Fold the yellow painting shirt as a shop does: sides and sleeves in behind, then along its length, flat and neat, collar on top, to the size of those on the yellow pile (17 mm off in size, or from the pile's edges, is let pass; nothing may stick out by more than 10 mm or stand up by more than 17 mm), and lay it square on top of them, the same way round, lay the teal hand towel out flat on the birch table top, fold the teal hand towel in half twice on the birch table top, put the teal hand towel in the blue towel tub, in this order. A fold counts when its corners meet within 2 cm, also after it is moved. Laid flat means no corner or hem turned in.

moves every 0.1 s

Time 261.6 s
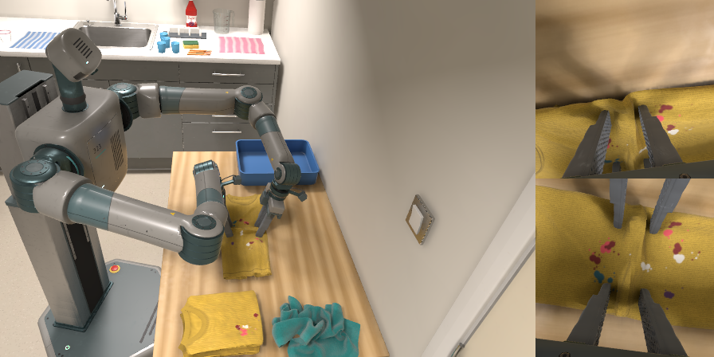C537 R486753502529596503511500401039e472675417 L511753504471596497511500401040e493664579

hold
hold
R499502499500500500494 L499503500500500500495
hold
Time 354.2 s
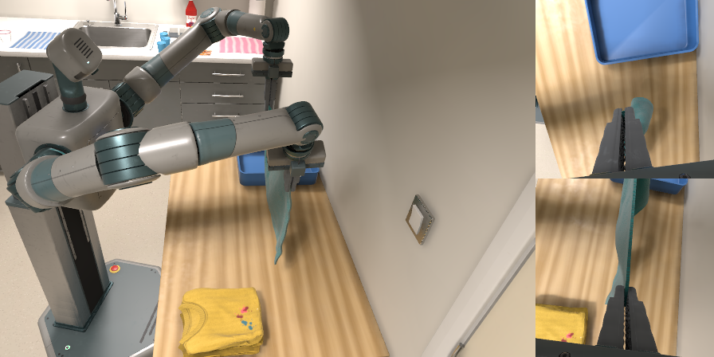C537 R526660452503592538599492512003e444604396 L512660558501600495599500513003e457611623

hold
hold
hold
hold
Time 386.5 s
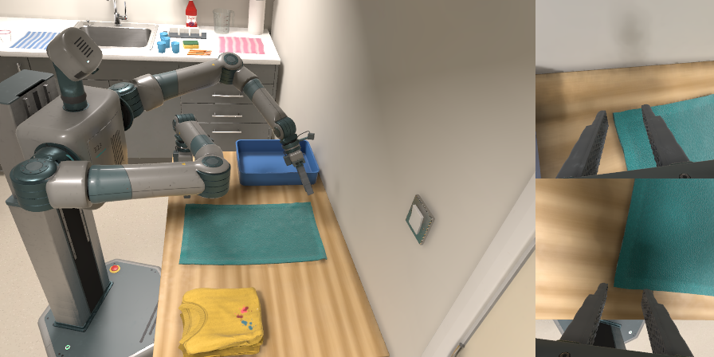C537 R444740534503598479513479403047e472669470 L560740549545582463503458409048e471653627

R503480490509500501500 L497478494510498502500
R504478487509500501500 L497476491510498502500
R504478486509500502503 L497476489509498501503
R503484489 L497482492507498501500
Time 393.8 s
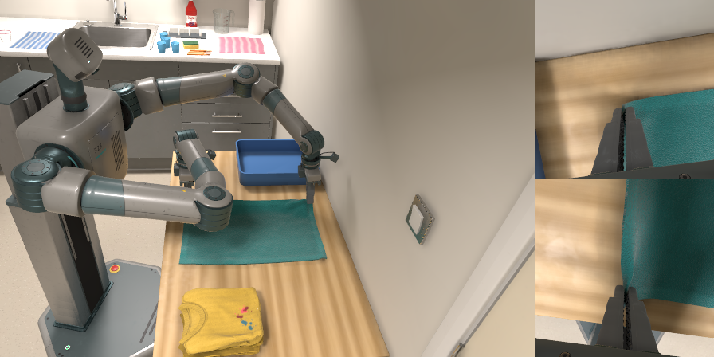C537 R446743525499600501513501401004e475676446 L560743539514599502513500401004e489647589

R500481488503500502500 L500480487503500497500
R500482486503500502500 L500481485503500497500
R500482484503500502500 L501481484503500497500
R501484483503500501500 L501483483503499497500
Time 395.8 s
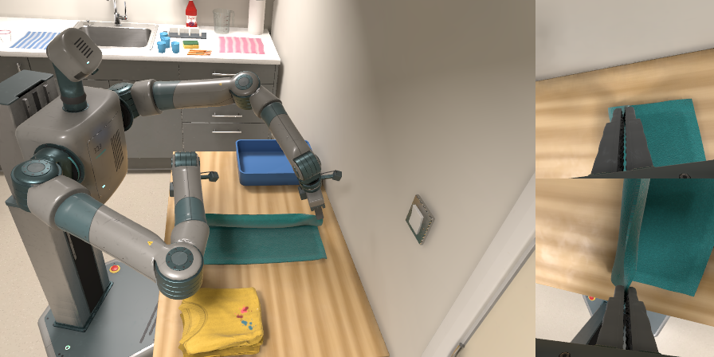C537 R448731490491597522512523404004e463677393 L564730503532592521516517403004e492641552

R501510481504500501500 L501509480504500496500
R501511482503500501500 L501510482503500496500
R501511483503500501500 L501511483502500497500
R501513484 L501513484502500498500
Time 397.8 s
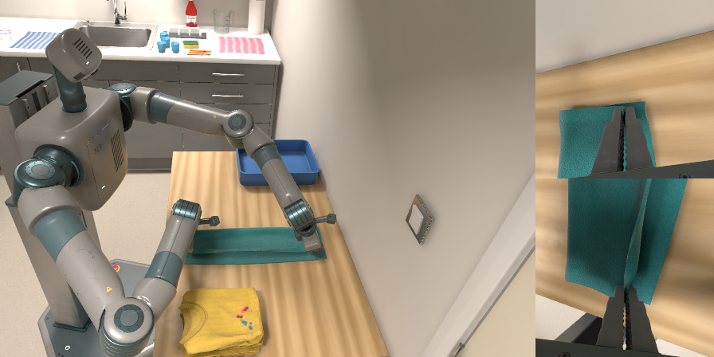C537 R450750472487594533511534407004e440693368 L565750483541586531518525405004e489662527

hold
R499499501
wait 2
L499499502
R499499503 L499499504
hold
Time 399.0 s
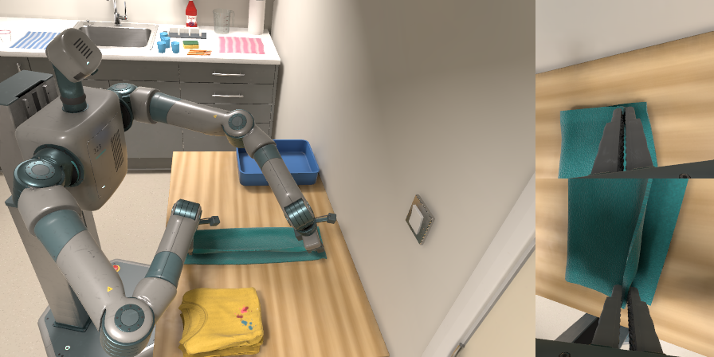C537 R450750472487594532511534407014e440693368 L566750484541586531518525405014e489661527

R499498499 L498498499
R500498499500500500511 L498498498500500500511
R500498498 L499498498
R500498498500500500510 L499497498500500500510
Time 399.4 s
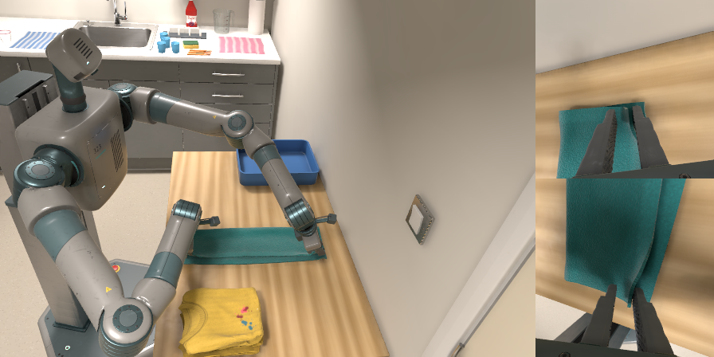C537 R450750471487594533511534407033e440692368 L565749483541586531518525405033e488662526

R500497497 L499497497
R500496497500500500511 L499496497500500500511
R500495496 L499496497
R499495497500500500511 L500495497499500499511
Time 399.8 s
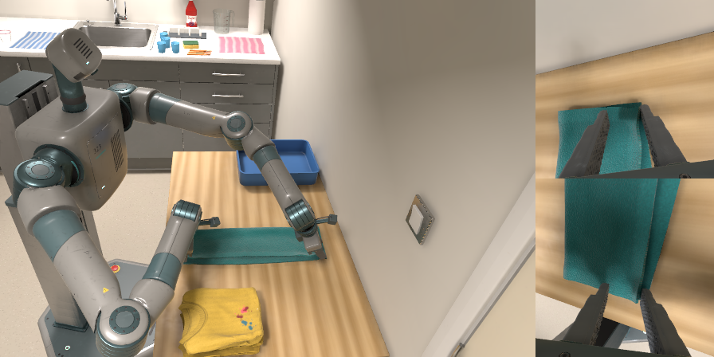C537 R450749470487594533511534407055e439692366 L565748482541586531518525405055e488662525

R499494498 L500494498
R500494499 L499493499
R500492499497500499500 L499493500498500500500
R500491499495500498500 L499492500496501501500
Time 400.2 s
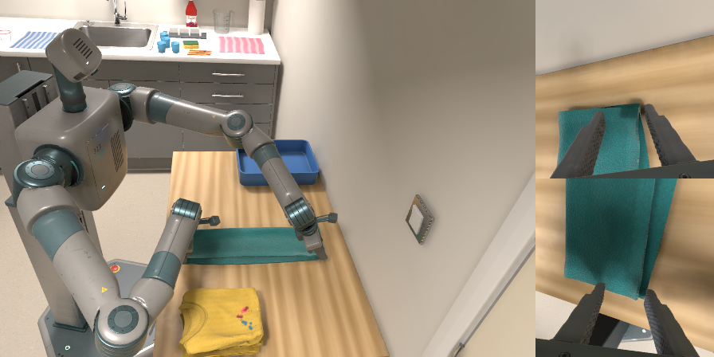C537 R450747469487594531511533406055e439690366 L566746481542586529518524405055e488661525

R500489499494500498500e513485509 L498489500494501501500
R501487499493500498500 L497486500493501501500
R501484499493500498500 L497483500493501501500
R501481500493500498500 L497481499493502501500
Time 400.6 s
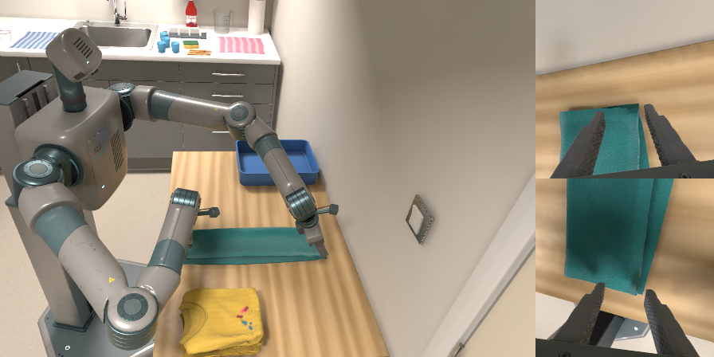C537 R451742468490597524512525404055e443685369 L565742480541589522517517403055e490656531

R502479500493500498500 L497480500493502501500
R502478500493500498500 L496477500492501501500
R502476500493500498500 L496476502492501501500
R502476501494500498500 L496476502493501500500
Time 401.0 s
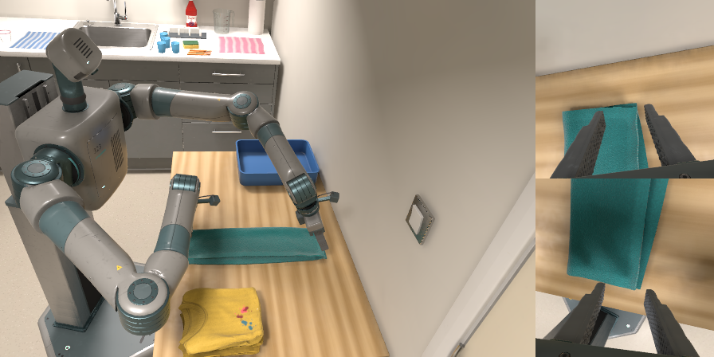C537 R452734468492598516512517402055e449678373 L564735480540591513515508401055e491651539

R501482501496500498500 L497482502495501500500
hold
hold
hold
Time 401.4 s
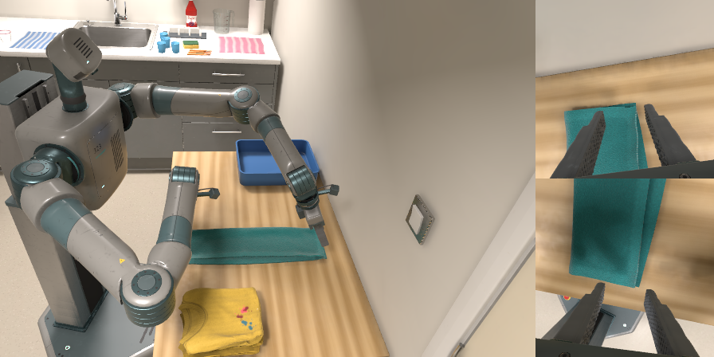C537 R452731468493599513512514402055e451674375 L564731480540591510514505401055e492648543

hold
hold
R499500501500496499500 L485499500500500502497
R499500501500492499500 L471500498499500504496
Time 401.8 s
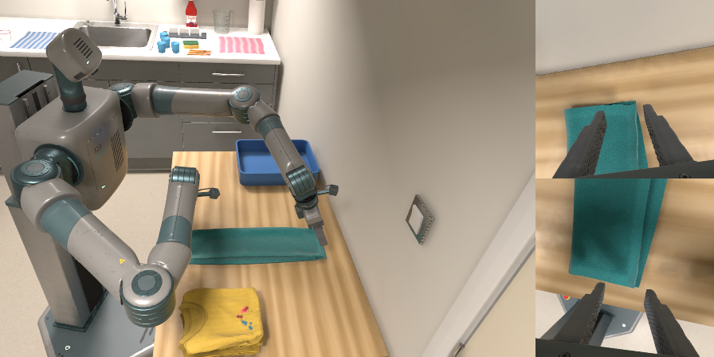C537 R452731468493599513515514402055e451674375 L562732480539592510514505401051e492648543

R498501501501489498500 L461500496498500506500e500493510
R498501501501487497500 L458501496498500507500e500494510
R498501501502485497500 L458502496498500507500e500495509
R499501501502484496500 L460502496498500507496e500497509
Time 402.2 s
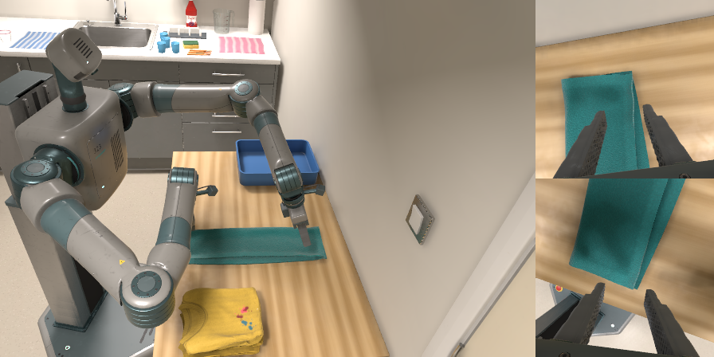C537 R452732468494599514531515406055e451675375 L548732479532594508514504401047e492645547

R499502501502483496500 L461502496497500507500e501498507
R499502501502481496500 L461502496497500508500
R499502501502480496500 L462503497498500508500
R499502501503480496500 L463504497498500507497
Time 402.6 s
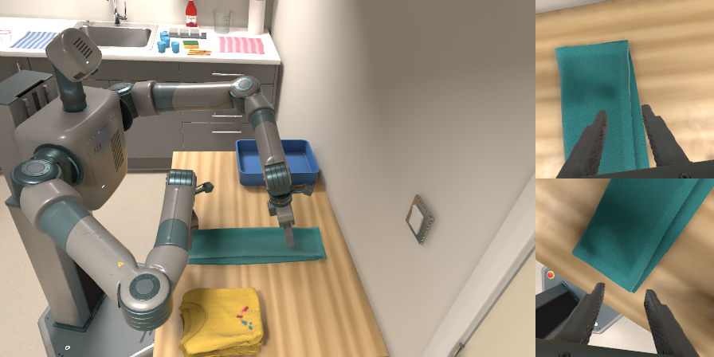C537 R452733468496599515552515416055e450676374 L535733478524597505513502401044e492643551

R499502501503479495500 L463505496498500507500
R498503500503479495500 L463506496498500507500e501504504
R498503500503478495500 L462509496498500507500e501505504
R498502501502478495500 L461511497498500506500e501505504
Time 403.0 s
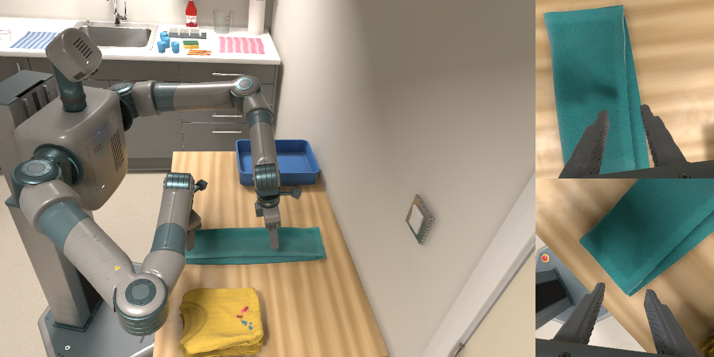C537 R452734468497598518573514433055e449678373 L522736476516599503513501401044e492644553

R498502501502478495500 L462514497498500506500e502509503
R498502501503478495500 L463515497497500506497e502510503
R498503501503478495500 L466516497497500507500
R498503501503478495500 L469516497498500507500
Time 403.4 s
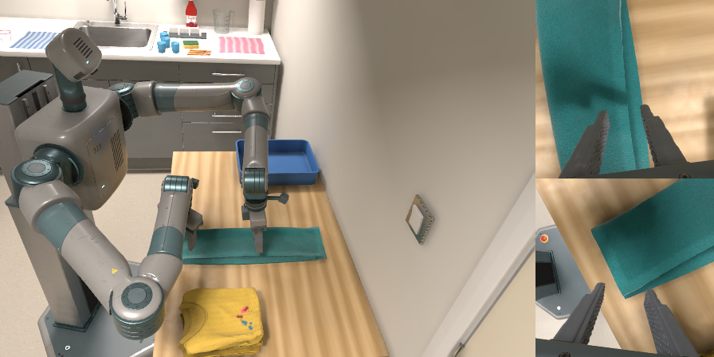C537 R451735468498598520589511455055e447679371 L510742475509600500513499401044e493646555

R498502501502478495500e496501495 L476516497498500507496
R498502501502479496500 L482514498498500506500
R499502501502480496500 L488513499
R499502501503481496500 L493512500499500503500
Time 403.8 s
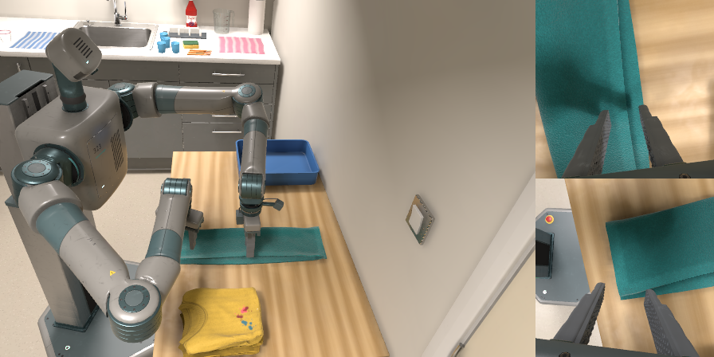C537 R451736468498597522598507479055e446679370 L504747474503600499513498401040e493651555

R498502501503481496500 L496510500
R498501500502482496500 L497510500
R498501501502484496500 L497510501
R499501501502485497500 L498509501
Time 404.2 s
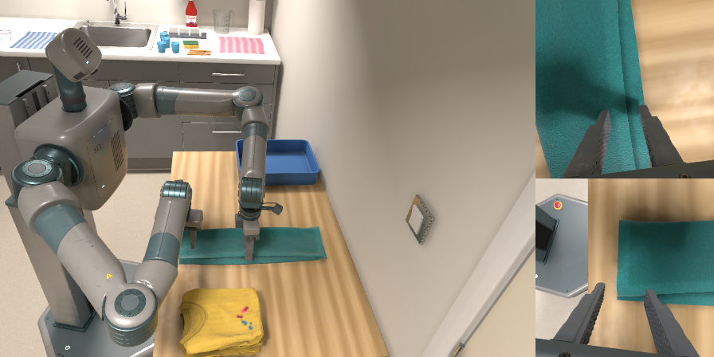C537 R451737468497597525600503500055e444680368 L503751474501600499513499401040e494654555

R499501501502487497500 L499508501
R499501501501489498500 L499508500499500501500
R498500501500493498500
R499500501500496499500
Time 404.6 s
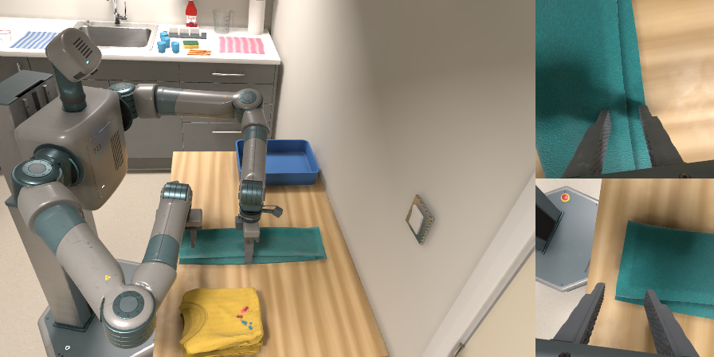C537 R450737468497597526599500513055e443681367 L503753474500600498513498401041e494656555

R499499501
L499501501
hold
hold
L499500502500500500494
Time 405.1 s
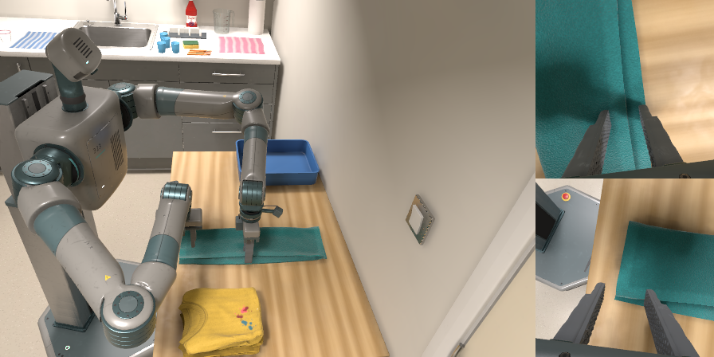C537 R450737468497597526599500514055e443681367 L503753474500600498513498401040e494656555

L499500504500500500488
L498500505
L498500505500500500494
L498500506
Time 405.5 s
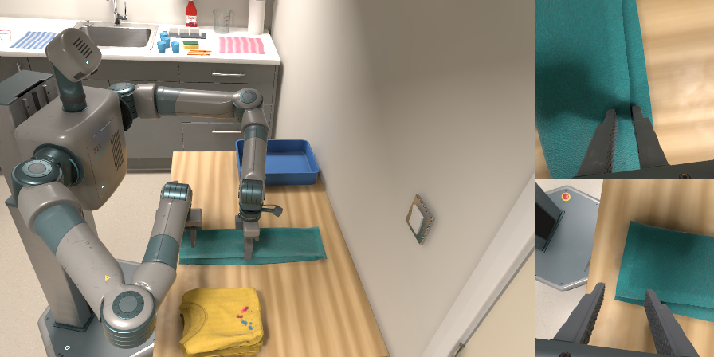C537 R450737468497597526599500513055e443681367 L503753475500600498513498401022e494656556

L499500506500500500492
L499501506
L499501506500500500494
L498501506
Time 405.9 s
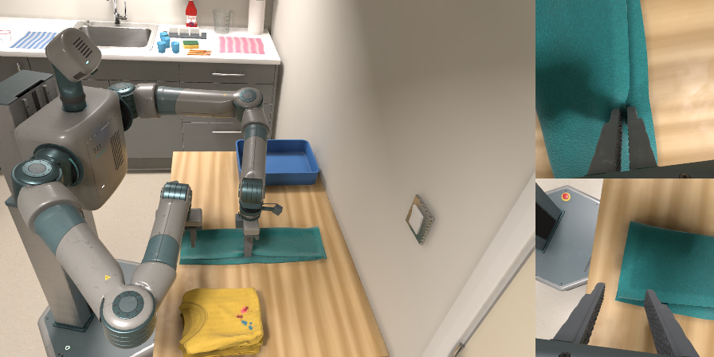C537 R450737468497597526599500513055e443681367 L503753477500600498513498401008e494656557

L498501507500500500495
L498501506e500499502
L498501506
hold
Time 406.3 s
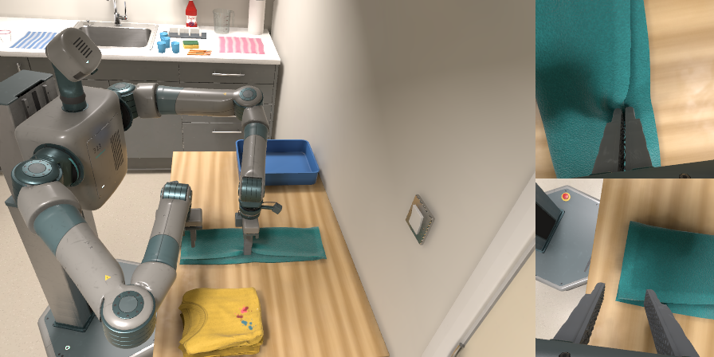C537 R450737468497597526599500513055e443681367 L502753478500600498513498401003e494655558

hold
L499501503500500500490
hold
hold
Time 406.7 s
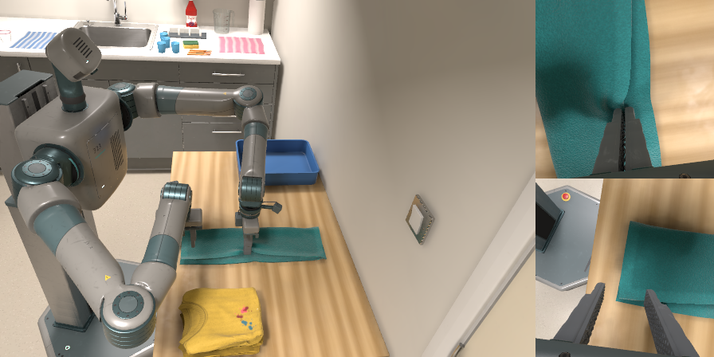C537 R450737468497597526599500513055e443681367 L502753478500600498513498401003e494655559

L499496501502500500500
L499492499504500500500
L500491497506500501500
L500491495506500501500
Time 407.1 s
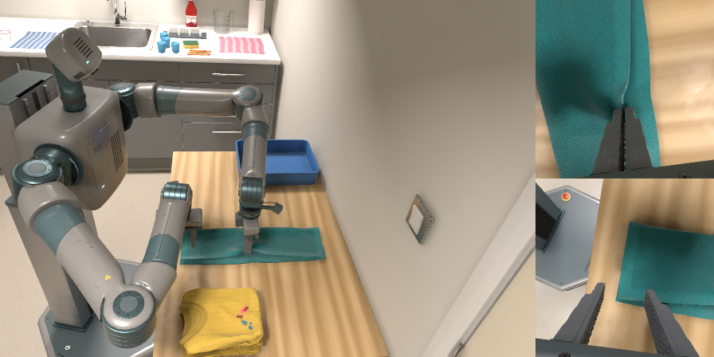C537 R450737468497597526599500513055e443681367 L503751478500600503513503401003e494654556

L500494495506500501500
L500496495506500501500
L500498495506500501500
L500499495506500501500
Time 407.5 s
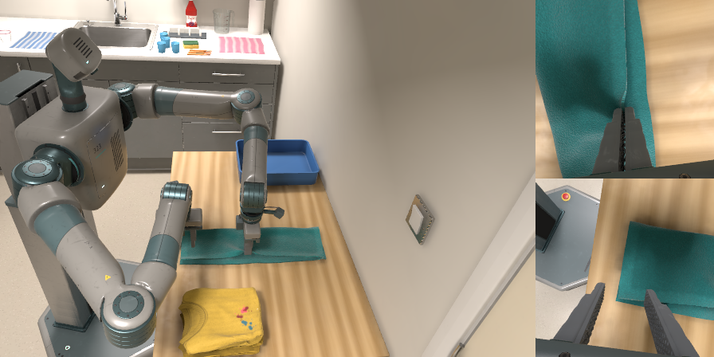C537 R450737468497597526599500513055e443681367 L503750476498599510513510401003e493653549

L501500494506500500500
L500500493507500500500
L500500493507500500500
L500499493506500501500
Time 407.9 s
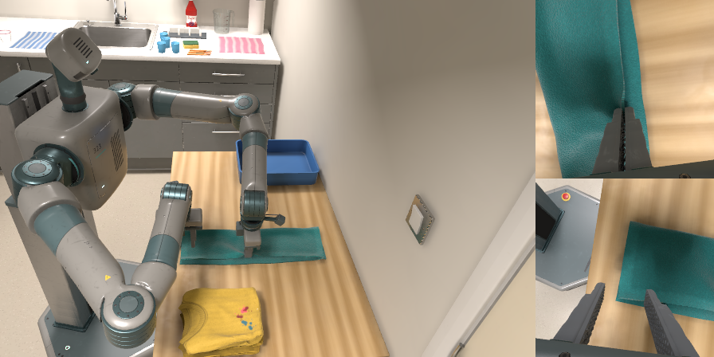C537 R450737468497597526599500513055e443681367 L503750473498598518513518403003e492654541

L500499496
L500499498502500500500
hold
hold
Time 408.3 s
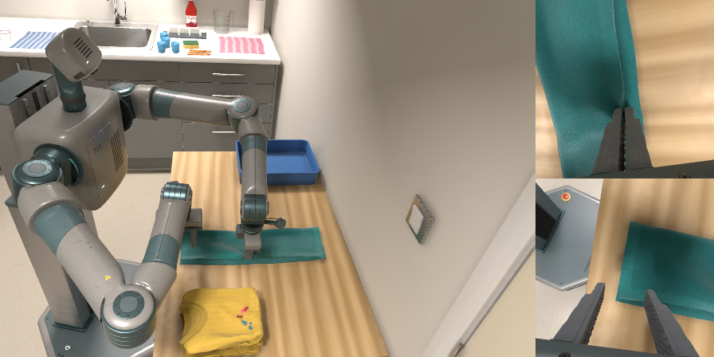C537 R450737468497597526599500513055e443681368 L503750472498598521513521403003e491654537

hold
L500499500500500500510
L500499499500500500507
L499498498
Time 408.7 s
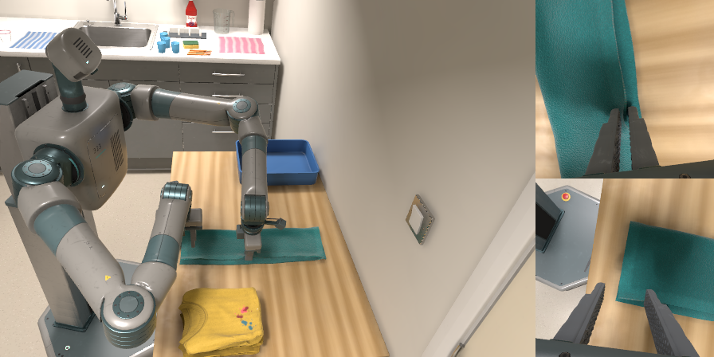C537 R450737468497597526599500513055e443681367 L503750471498598521513521403010e491654536

L499498498500500500510
L500498497
L500497497500500500519
L500497497
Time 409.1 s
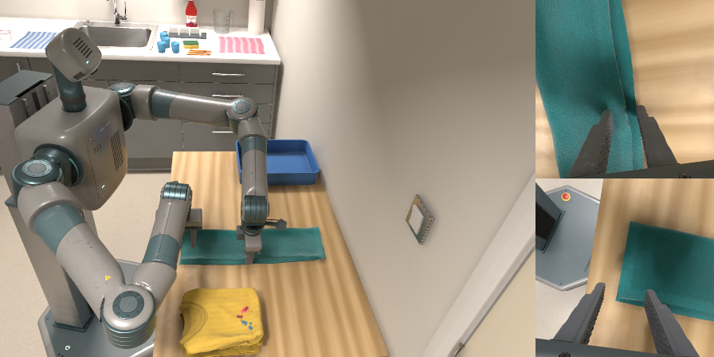C537 R450737468497597526599500513055e443681367 L504750470497598521513521403033e491655535

L500496497500500500512
L500495497
L499493498499501500500
L499491500498503500500
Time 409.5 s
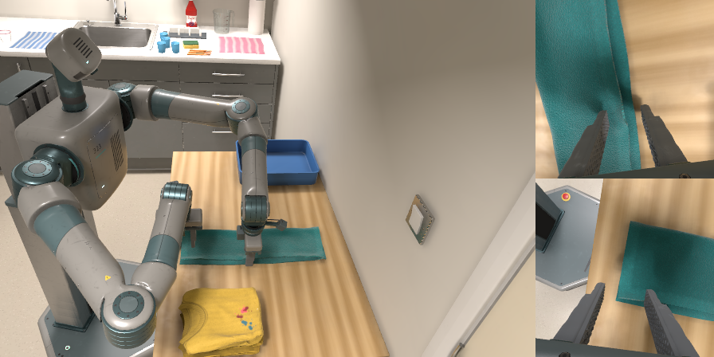C537 R450737468497597526599500513055e443681367 L504748469497598521512521403045e490654534

L498488503497505500500
L497484505496506500500e501487514
L495481507495507500504
L494479509495507501500
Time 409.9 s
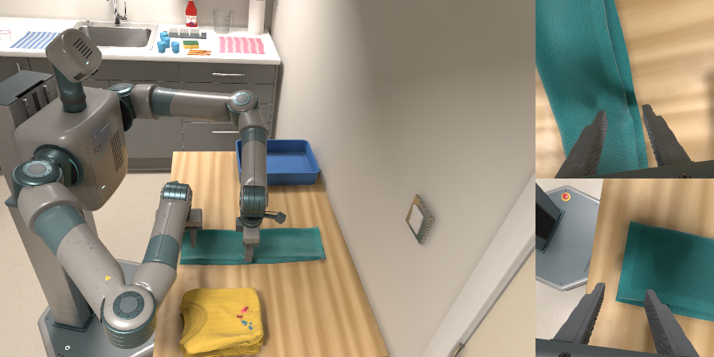C537 R450737468497597526599500513055e443681367 L503743470499599516505516401049e491650539

L493479510496507501500
L493481511496507501500
L493484511496507501500
L492487513495511500500
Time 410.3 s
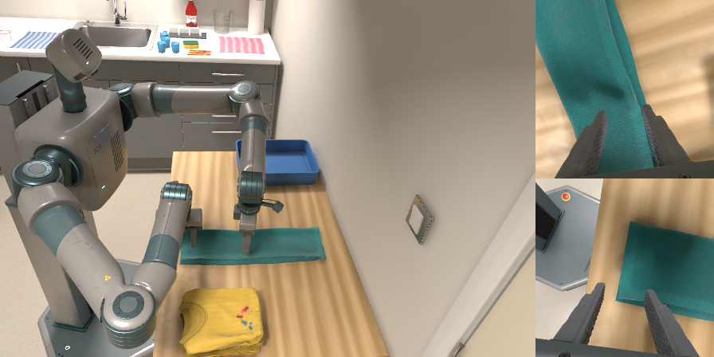C537 R450737468497597526599500513055e443681367 L501737474499599511496511401049e492646546

L490490514495515500503
L488492515496517500500
L487493517496518500500
L486494518496518500500
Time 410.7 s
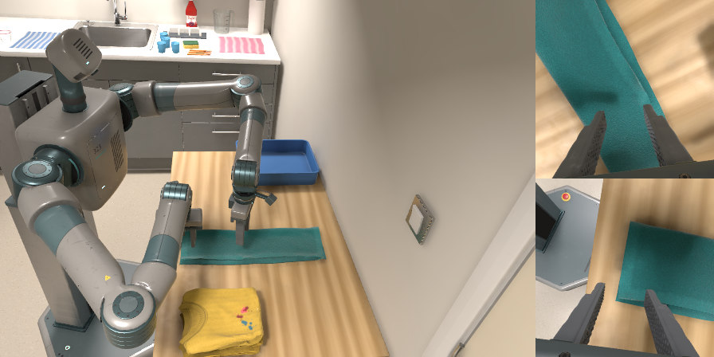C537 R450737468497597526599500513055e443681367 L497734479501600506476506403052e492644556

L484494520496519500500e499495529
L482494520496519500500
L481494520496518499500
L480495519496518500500
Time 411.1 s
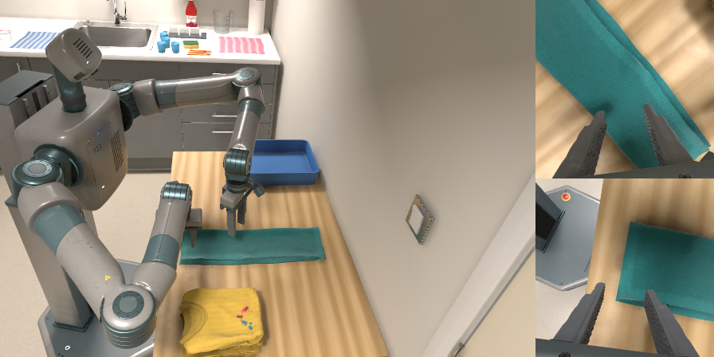C537 R450737468497597526599500513055e443681367 L491733486503600500455501411052e492642566

L479495518496518500503
L479496516496519500500
L479497515496519500500
L479498512496518500500
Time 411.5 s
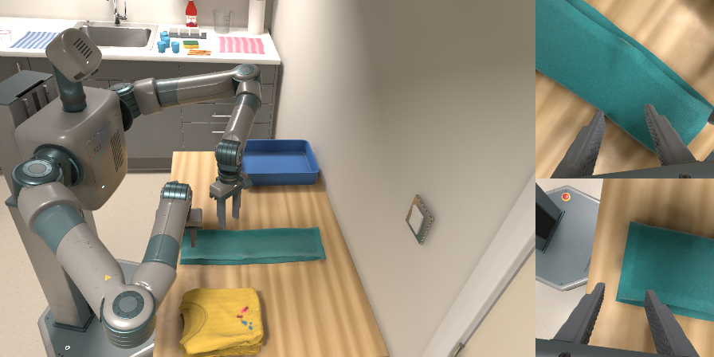C537 R450737468497597526599500513055e443681367 L485732491502600495436497423055e491642576

L479498509496518500500
L478499507497517500500
L478500505497516499500
L478501503498515499500
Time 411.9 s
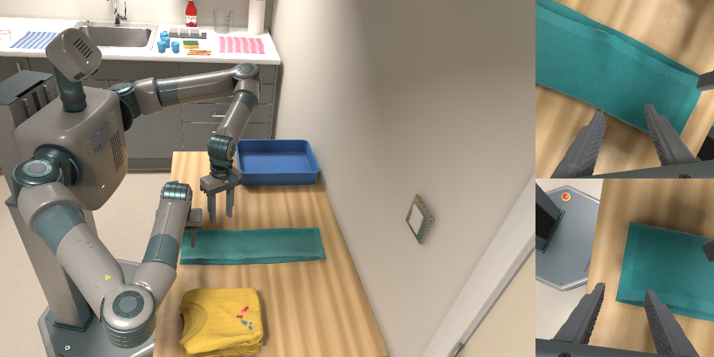C537 R450737468497597526599500513055e443681367 L478731494501599490422495438055e490643581

L477501502498514499500e500501503
L475502502498514499500
L474502502498514499500
L473503502499514499500
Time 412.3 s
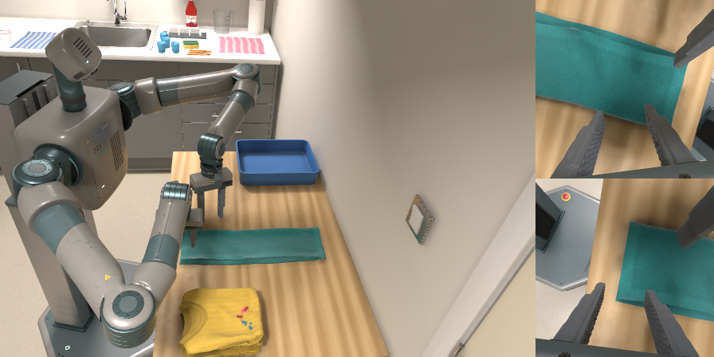C537 R450737468497597526599500513055e443681367 L469732494501599488412495452055e491644582

L473504501499514499500
L472505500499514499500
L471506499498515499500
L470506498498515499500e503504492
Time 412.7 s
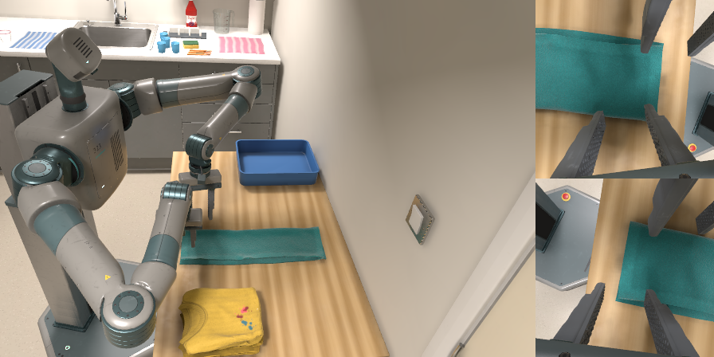C537 R450737468497597526599500513055e443681367 L460734494500599486405496468055e491645579

L469507498498514499500
L469507497498514499500
L470507497498513499500
L478505498499510500500
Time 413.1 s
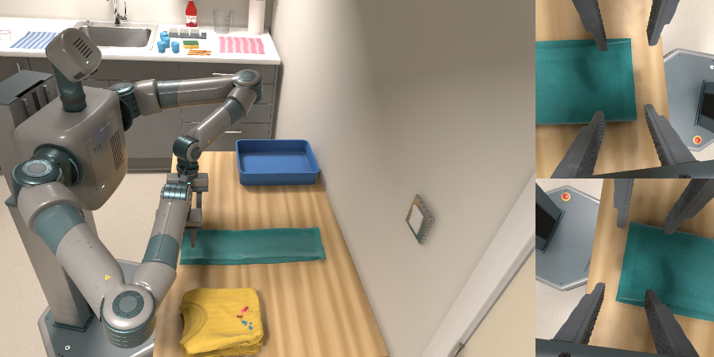C537 R450737468497597526599500513055e443681367 L450737494499599484401496485055e492647575

hold
hold
L499500501500500500500
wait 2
R499503501 L499503500500500499500
